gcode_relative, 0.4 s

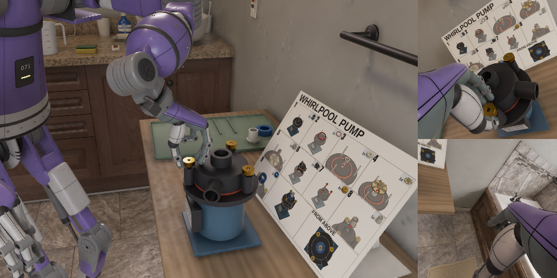R 392 -344 222, 0 0 -100, 100 0 0, 96, tips 15 -12 123, 21 106 124, 4 106 125, -13 107 122. L 490 14 205, 1 -1 -100, -54 -84 0, 29, tips 15 -24 124, 24 -68 126, 6 -68 125, -10 -41 66. Base. Camera 828 -572 596, -40 80 -45, 89 45 1

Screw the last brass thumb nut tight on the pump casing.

T2 G91 G1 X-0.8 Y-0.6 Z0.4 A0.2 B0.3 C29.2 S28.7
